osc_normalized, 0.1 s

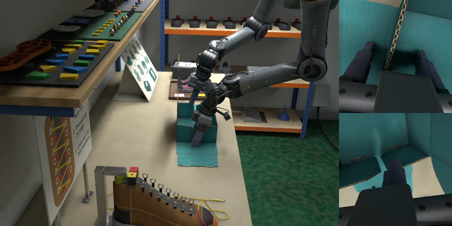R 401 -59 87, 31 2 -95, 95 8 31, 0. L 373 160 19, 32 3 -95, 8 -100 0, 71. Base. Camera 330 1507 739, 10 -91 -41, -99 -12 1

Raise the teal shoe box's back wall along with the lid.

[0.000, 0.000, 0.000, 0.000, 0.000, 0.000, 1.00, 0.002, 0.001, 0.001, 0.000, 0.000, 0.000, 0.23, 0.000, 0.000, 0.000]
